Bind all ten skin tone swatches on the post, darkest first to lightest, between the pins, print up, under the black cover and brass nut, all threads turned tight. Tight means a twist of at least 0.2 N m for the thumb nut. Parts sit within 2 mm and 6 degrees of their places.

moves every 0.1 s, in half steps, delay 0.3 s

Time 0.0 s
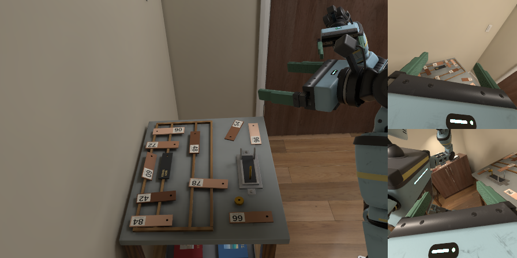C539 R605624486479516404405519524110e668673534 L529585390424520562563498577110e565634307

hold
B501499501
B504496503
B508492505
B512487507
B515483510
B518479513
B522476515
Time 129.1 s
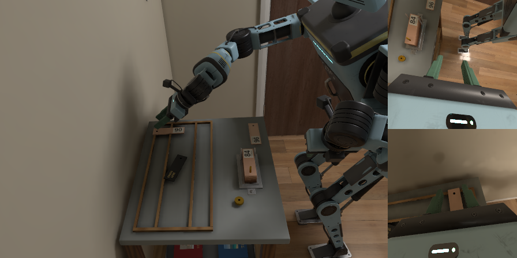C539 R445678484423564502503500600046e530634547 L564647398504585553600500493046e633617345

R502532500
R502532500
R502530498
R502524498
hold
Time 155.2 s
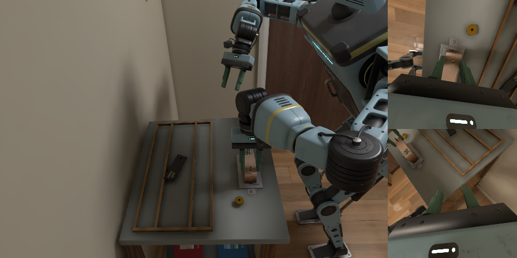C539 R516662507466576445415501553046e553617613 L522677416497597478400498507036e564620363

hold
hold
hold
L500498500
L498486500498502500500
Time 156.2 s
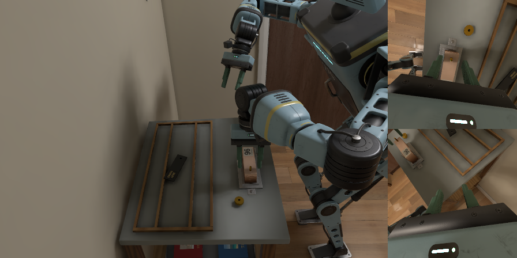C539 R516662507466576445415501553046e553617613 L521673417495597475400497508047e563619364

L405502540466514513500e434478597
L405514540466514513500e440498601
L405524540468516513500e448508603
L405526542468516515500e458512603
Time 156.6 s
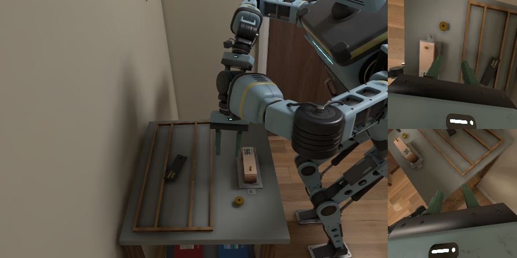C539 R515662507466576445415501553046e553617613 L503668425487589457402494518047e550612379

L407532542470516515500
L413536540472516513500
L425532534476516513500
L437528529480514510500
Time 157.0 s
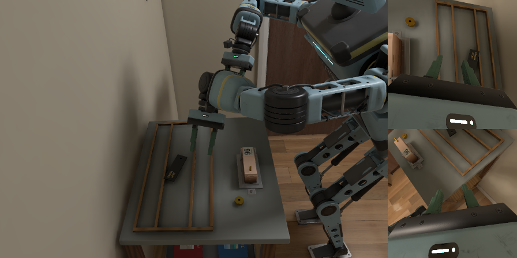C539 R516662507466576445415501553046e553617613 L483673434474575439405491530047e539612401

L454522521486510508500
L472516513490506506500
L486508504
hold
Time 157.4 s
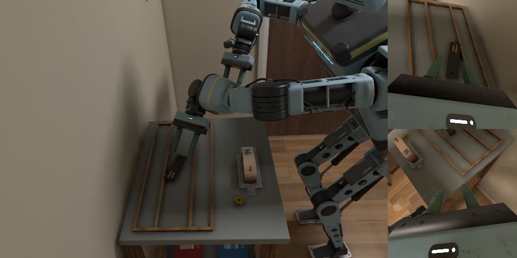C539 R516662507466576445415501553046e553617613 L468679441463562431409491540047e535619421

hold
L500502500
hold
hold
hold
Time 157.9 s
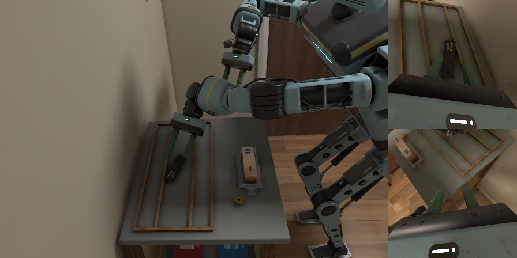C539 R516662507466576445415501553046e553617613 L465680442460559430410490542047e535622426

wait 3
L500506498502500504500
L502514498506502510500
L504524496508502514500
L502528496508502516500
L500530498504502512500
L502526500
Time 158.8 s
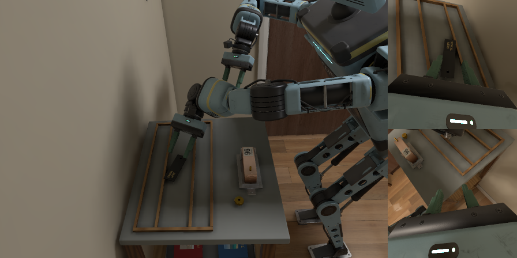C539 R516662507466576445415501553046e553617613 L466682442458559431411486543047e535622424

L500516500
L500512500
hold
hold
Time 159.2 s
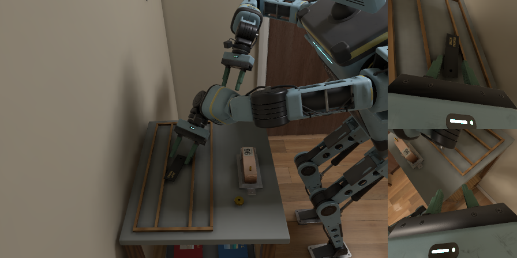C539 R516662507466576445415501553046e553617613 L466687441452558434413477543046e535625421

hold
L500506500
L500498500502500500500
L500494500500502502500
L500488500
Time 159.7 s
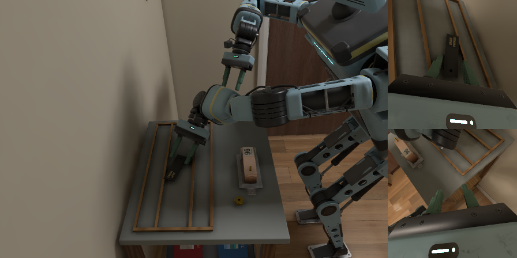C539 R516662507466576445415501553046e553617613 L466687441452557433413478543046e535625422

hold
hold
hold
hold
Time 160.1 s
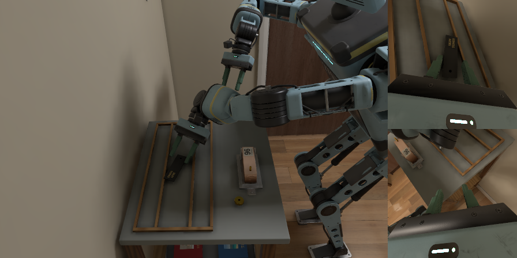C539 R516662507466576445415501553046e553617613 L466686441451557434413477544047e535624421

hold
L500500500498496496497
L500502500498494492500
L500502502498492488500
L500502502498492488500
L500502502498492488500
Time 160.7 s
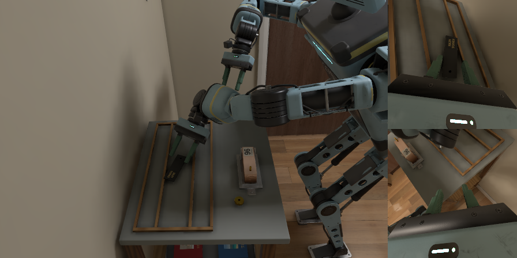C539 R516662507466576445415501553046e553617613 L466685441453557433412478543047e535624422

L500504500498492488500
L500510502500494490500
L500514502500496494500
L500510500
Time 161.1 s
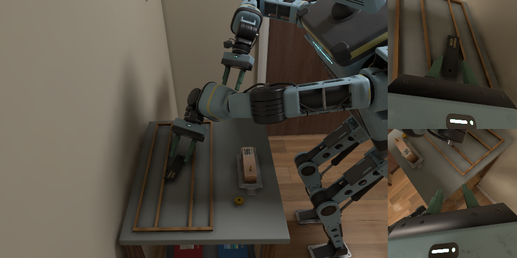C539 R516662507466576445415501553046e553617613 L466686441462559429409487538044e535626427

hold
hold
L500500500
hold
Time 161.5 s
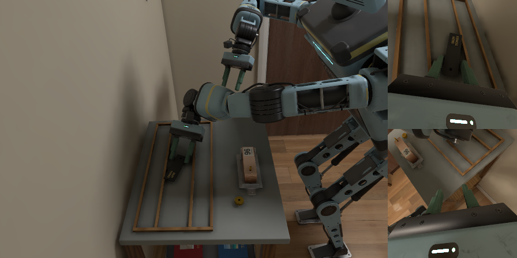C539 R516662507466576445415501553046e553617613 L466688441467561428407492535044e535628430

hold
L500500500500500500460
L500500500500500500460
L500500500500500500464
hold
L502494500500502500500
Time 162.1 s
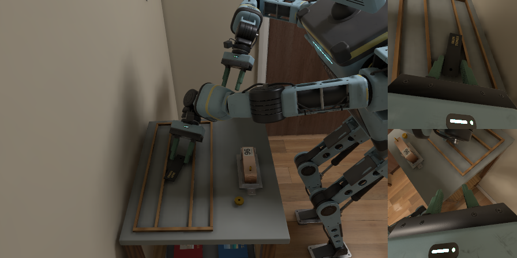C539 R516662507466576445415501553046e553617613 L466688441467561428407492535036e535628430

L504482498500506500500
L506476494500514500500
L512480492498526500500
L516486488498534498500e503460434
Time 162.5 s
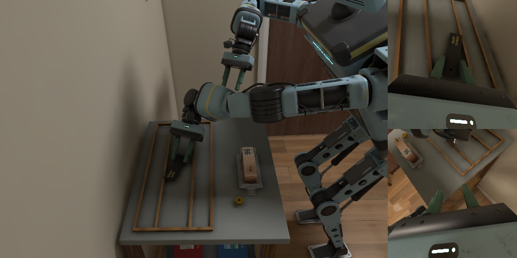C539 R516662507466576445415501553046e553617613 L466687441466561428407492536035e535627430

L520490488498536498500
L520492490498536498500
L520494490498538500500
L518492490500538500500
